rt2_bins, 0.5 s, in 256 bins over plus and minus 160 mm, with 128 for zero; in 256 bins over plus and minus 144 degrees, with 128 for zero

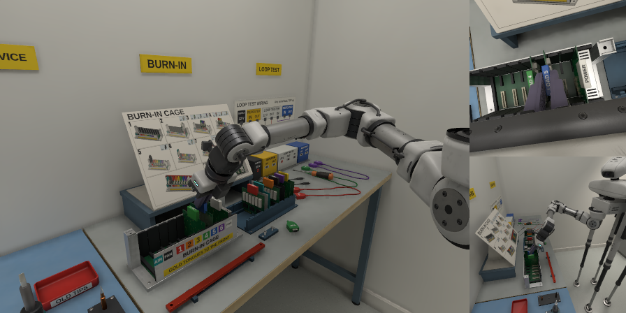R 770 101 993, 56 -1 -83, -2 -100 0, 9. Base. Camera 272 482 1311, 67 -68 -29, -71 -70 1

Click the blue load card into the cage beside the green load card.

0 128 128 107 128 128 128 255 128 128 128
